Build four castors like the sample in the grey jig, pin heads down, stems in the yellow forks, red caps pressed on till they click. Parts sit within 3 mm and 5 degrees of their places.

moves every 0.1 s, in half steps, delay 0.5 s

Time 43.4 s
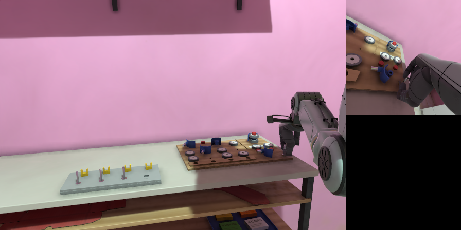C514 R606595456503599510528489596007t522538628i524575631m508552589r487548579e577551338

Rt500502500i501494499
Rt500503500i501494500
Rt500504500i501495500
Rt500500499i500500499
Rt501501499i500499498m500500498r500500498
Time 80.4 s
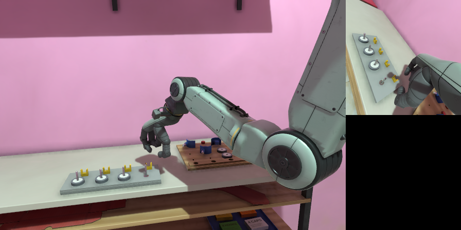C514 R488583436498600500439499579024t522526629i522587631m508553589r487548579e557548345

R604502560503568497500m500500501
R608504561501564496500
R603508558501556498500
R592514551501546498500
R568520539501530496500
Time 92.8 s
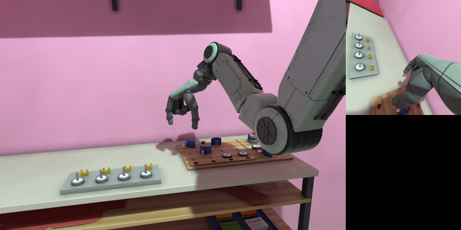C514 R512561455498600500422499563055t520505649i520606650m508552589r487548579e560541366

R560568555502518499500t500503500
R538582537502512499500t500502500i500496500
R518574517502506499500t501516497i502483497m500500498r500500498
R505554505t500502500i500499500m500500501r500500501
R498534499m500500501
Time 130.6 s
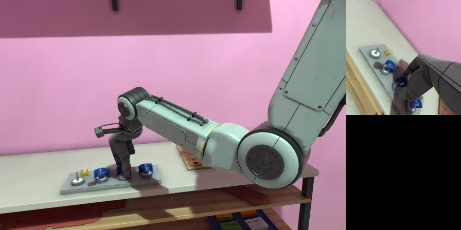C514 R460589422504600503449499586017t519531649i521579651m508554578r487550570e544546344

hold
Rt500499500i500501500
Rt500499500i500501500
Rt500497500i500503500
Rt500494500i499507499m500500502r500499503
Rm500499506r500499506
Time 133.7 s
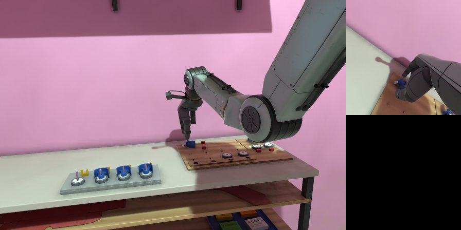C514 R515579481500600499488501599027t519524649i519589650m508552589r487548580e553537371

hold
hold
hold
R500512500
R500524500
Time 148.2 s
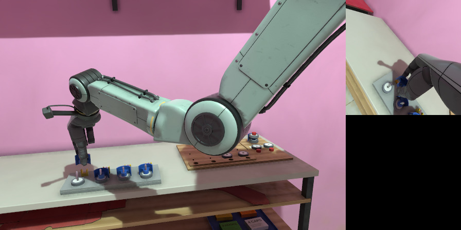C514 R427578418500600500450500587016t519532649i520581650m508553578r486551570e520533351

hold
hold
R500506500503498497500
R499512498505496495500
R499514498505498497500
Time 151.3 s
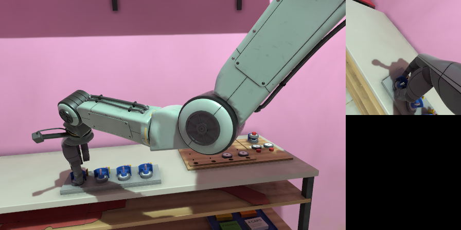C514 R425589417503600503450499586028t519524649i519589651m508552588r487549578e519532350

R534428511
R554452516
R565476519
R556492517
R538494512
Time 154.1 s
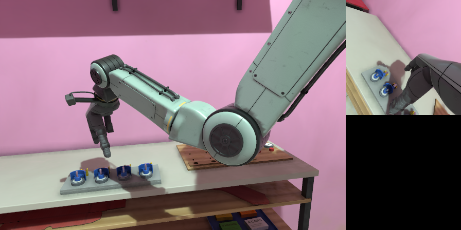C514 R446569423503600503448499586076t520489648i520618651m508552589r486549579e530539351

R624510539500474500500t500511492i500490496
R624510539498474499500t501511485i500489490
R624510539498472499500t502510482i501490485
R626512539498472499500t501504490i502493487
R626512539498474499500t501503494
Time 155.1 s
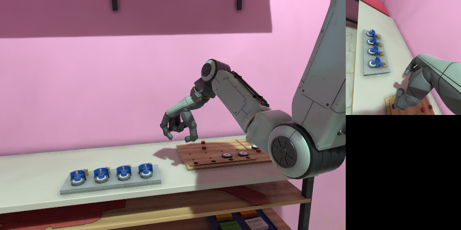C514 R513574444499600502416498554030t522522630i521591634m508552589r486549579e564547354

R613534536501486498500
R599540532501494498500i500503499
R569540520501498498500t500499500
R539534510
R517524505
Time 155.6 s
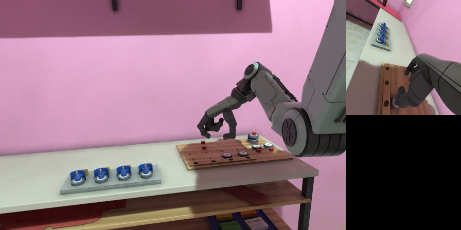C514 R544578454498600501406498534025t521526629i522588633m508552589r486549579e573543364

R503514503
R499508502
hold
hold
hold
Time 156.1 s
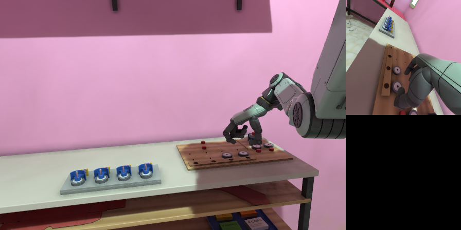C514 R568589461498600501404498528028t522523629i522589630m508552589r486549579e582537373

R501512498
R502524499
R502532501
R500532500
R500524500500500500500
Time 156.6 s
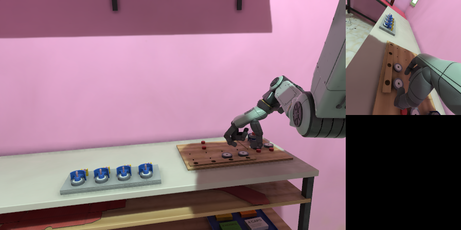C514 R568590461498600501404498528028t522524629i522589630m508552589r486549579e582537373

R500514500
R500506500
hold
hold
Rt500503500i500497500
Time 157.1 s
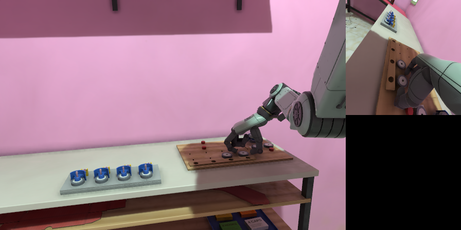C514 R568598461498600500404498528028t522524629i522589630m508552589r486549579e582537373

Rt500505500i500496500
hold
Rt500504500i500496500
Rt500503500i500496501
Ri500496501
Rt500499500i500499500
Rt500500499i500499499m500500497r500500498
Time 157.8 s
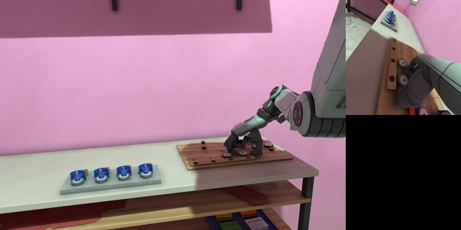C514 R568599461498600501404498528024t522526628i522586630m508552589r486549579e582537373

R500502500t500502499i500498499m500500496r500500496
R500500500
R500496500m500500497r500500497
R500492500
R500484500m500501498r500501498
R500476500
R491458496
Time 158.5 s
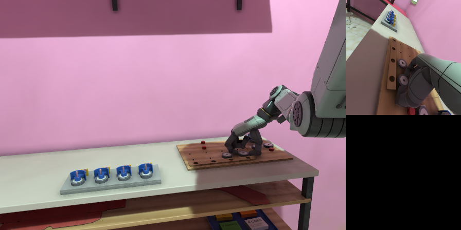C514 R568599461498600501404498528021t522528628i523584630m508552587r486549577e582537373

R473436491
R445432481500498500500
R412444473498494499500
R389466465498492499500
R380486462499492502500
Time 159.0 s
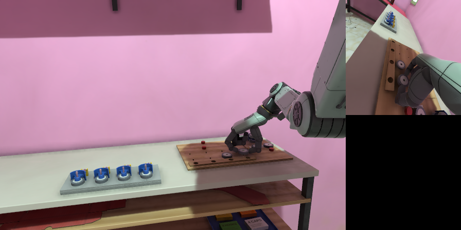C514 R568594461498600501404498528020t522529628i523584630m508553583r486550573e582538373

R380496462499492502500
R378500462499490502500
R380500462499488502500
R378502462499488502500
R378500462499490502500
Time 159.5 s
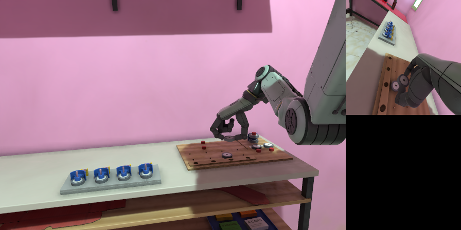C514 R550580455499600501403499525020t522529628i523584630m508553583r486550573e575540369

R378500460499490502500
R380500462499488502500
R379500464499488502500
R379500464499488502500
R378500462501488502500
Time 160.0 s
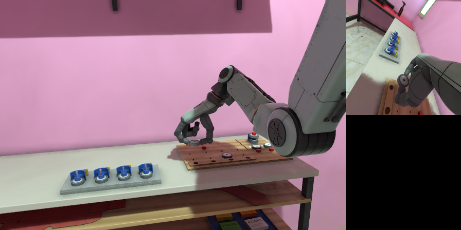C514 R512580444499600500401499514020t522529628i523584630m508553583r486550573e561543363

R378500462501490502500
R378500462499490502500
R378500462499490502500
R377500464501490502500
R381502465501492502500
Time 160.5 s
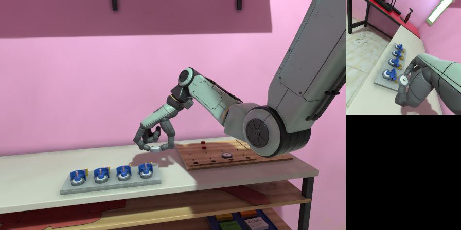C514 R482580434499600500400499504020t522529628i523584630m508553583r486550573e551541363

R387504466501494502500
R406510471501494502500
R435516481
R463518490
R484514498
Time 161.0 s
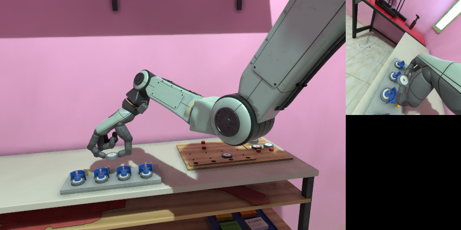C514 R445580422499600500400499493020t522529628i523584630m508553583r486550573e531532366

R496510499499500502500
hold
R499502502
hold
hold
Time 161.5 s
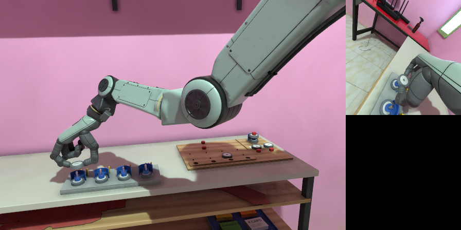C514 R426583416499600500401499490020t522529628i523584630m508553583r486550573e521526367

hold
R502508499
R502514499
R500518500
R499516502
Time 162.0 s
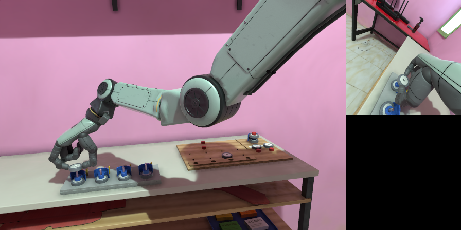C514 R426585416498600500401498490020t522529628i523584630m508553583r486550573e521526367

R500516500
R500512500
hold
R500500500
hold
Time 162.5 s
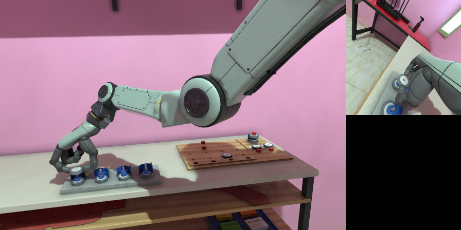C514 R426588416498600500401498490020t522529628i523584630m508553583r486550573e521526367

hold
Rt501500500i500498500
Rt499500500i500499500
Rt500499500i500501500
hold
Rt500498500i500502500
hold
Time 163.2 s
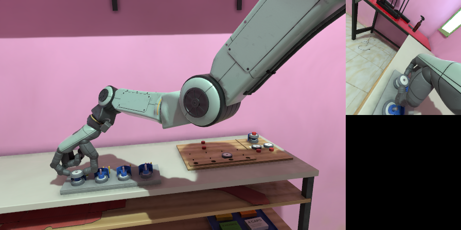C514 R426590416498600500401498490020t522529628i523584630m508553583r486550573e520526367

R502494501
R504482501t500499500m500500503r500499503
R521474506m500499505r500499504
R550470515r500499505
R578474527498502499500m500500503
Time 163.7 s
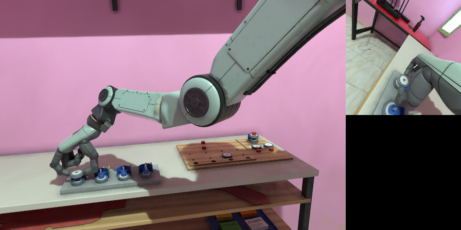C514 R426590416498600500401498490023t522527628i522586630m508553583r486550573e520526367

R600482535498504499500m500500502r500500502
R614494538499504498500
R618500539499506498500m500500501
R616500539500506500500
R618502539501506498500
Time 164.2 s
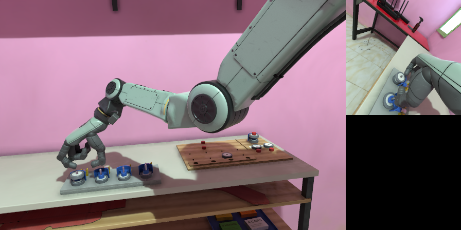C514 R436583419498600500400498490024t522526628i522586630m508552588r486548578e527530367

R618502539499506498500
R617502541499506498500
R617500541499506498500
R618500539499506498500
R618502539501508498500
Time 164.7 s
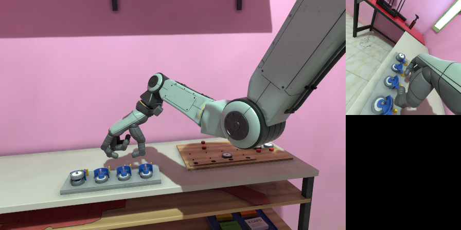C514 R468582430498600500400498496024t522526628i522586630m508552589r486549579e545538365

R618502539500508500500
R618500539500506500500
R617500541501506498500
R615502541499506498500
R616502539499506498500
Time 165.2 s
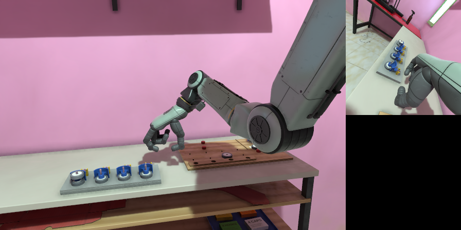C514 R500583441498600500400498502024t522526628i522586630m508552589r486549579e558541365

R612506538501504498500
R604514536501504498500
R582522528
R553528518501502498500
R527528509
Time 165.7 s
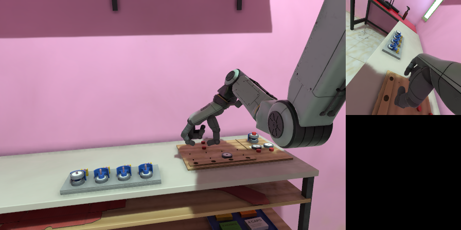C514 R529583451497600500400497508024t522526628i522586630m508552589r486549579e567540369

R509518504
R502510501
hold
R500502500
hold
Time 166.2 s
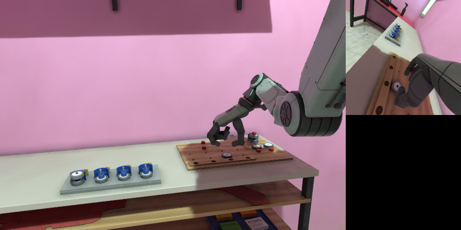C514 R551588458498600500401498511024t522526628i522586630m508552589r486549579e576537375

hold
R500512500t500498500i499502500
R500524500t500497500i499503500
R500530500t500498500
R500532500
R500526500
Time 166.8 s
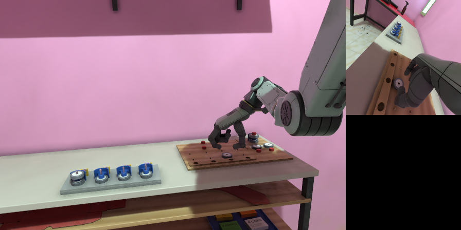C514 R551591459498600500401498511024t522526628i522586630m508552589r486549579e576537375

R500514500
hold
R500502500
hold
hold
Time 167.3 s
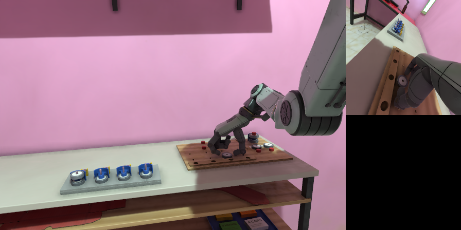C514 R551598459498600500401498511028t522523628i522589631m508552589r486549579e576537375

Rt500503500i500497500
Rt500505500i500495500
hold
Rt500504500i500495500
Ri500496500
Rt500503500i500495500
Rt500499500i500499500m500500499
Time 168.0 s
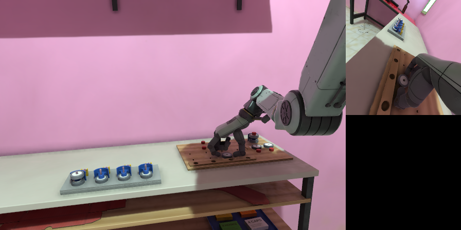C514 R551598459498600500401498511026t522525628i522588630m508552589r486549579e576537375

Rm500500497r500500497
Rt501502499i501497499m500500496
R500500500m500500496r500500496
R500496500m500500496r500501497
R500492500i500498500
R500486500t500501500
R498476499r500500499
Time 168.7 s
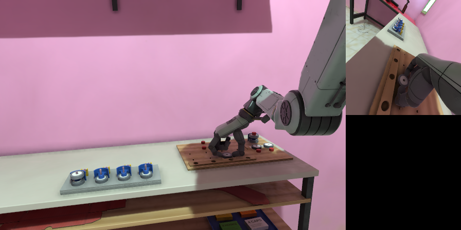C514 R551599459498600500401498511021t522528628i523583630m508552587r486549577e576537375

R491460496
R478438490
R453434483500498500500
R421444471500496500500
R397462460498496499500
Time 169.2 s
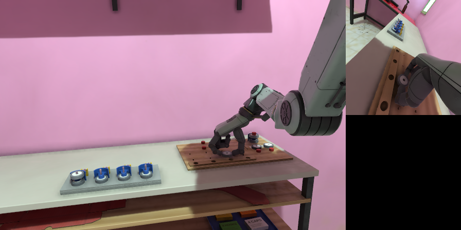C514 R551595459498600500401498511020t523529629i523583631m508552583r486550574e576537375

R385482457498494499500
R383496457499492502500
R385500457499492502500
R385500457499492502500
R385502457499492502500
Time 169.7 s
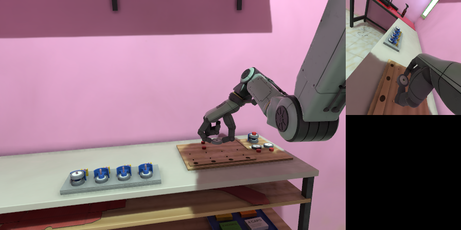C514 R535580453499600501400499509020t523529629i523583631m508552583r486549573e570539371

R383502457499492502500
R383500457499492502500
R385500457499492502500
R385500457499494502500
R385500457501494502500
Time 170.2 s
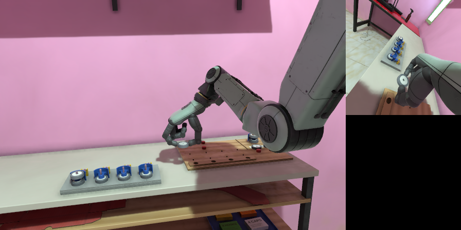C514 R503580441499600500400499501020t523529629i523583631m508552583r486549573e558541365

R385500459501492502500
R388502460499494502500
R394506462499496502500
R413512469501496502500
R440516478
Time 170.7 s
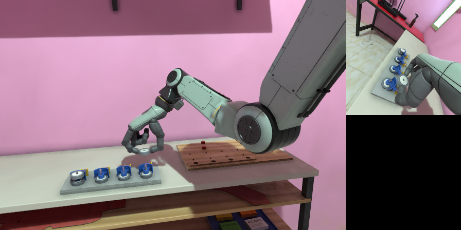C514 R470580429499600500400499494020t523529629i523583631m508552583r486549573e546539364

R466516489
R486514496
R498510499
hold
R500502500
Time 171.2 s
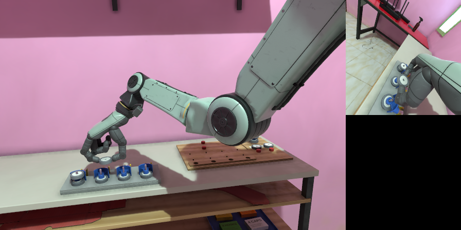C514 R446582420499600500401499490020t523529629i523583631m508552583r486549573e534535364

hold
hold
hold
R501506502
R501514502499500498500
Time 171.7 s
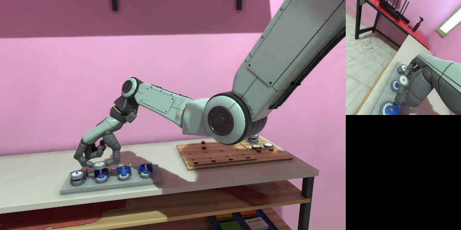C514 R443585418498600500401498490020t523529629i523583631m508552583r486549573e532534364

R500518500
R500516500
R500514500
R500510500
R500506500
hold
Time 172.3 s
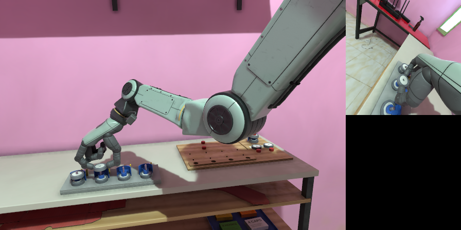C514 R443587419499600499401499490020t523529629i523583631m508552583r486549573e532534364

hold
hold
Ri500498500
Rt501500500i500499500
Rt500499500i500501500
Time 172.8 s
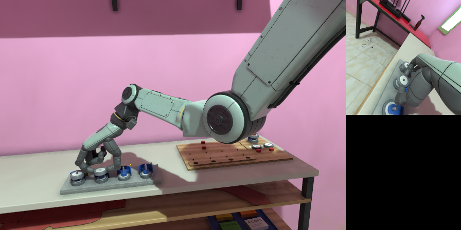C514 R443590419499600499401499490020t523529629i523583631m508552583r486549573e532534364

hold
Rt500498500i500501500
Rt500498500i500502500
Rt500498500
Rm500500502r500500502
R502492501m500500504r500499504
R506480502m500500505r500499505
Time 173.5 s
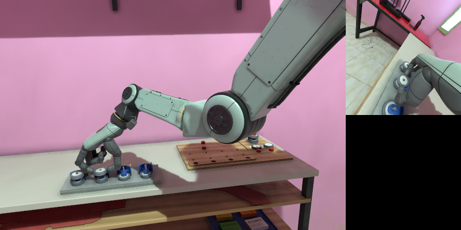C514 R443590419499600499401499490021t523528629i523584631m508552583r486549573e532534364

R525472509500502500500m500500504
R553468520498508499500r500500502
R583476532496520499500m500500502
R605486542496534501500m500500501r500500501
R618494546496542501500
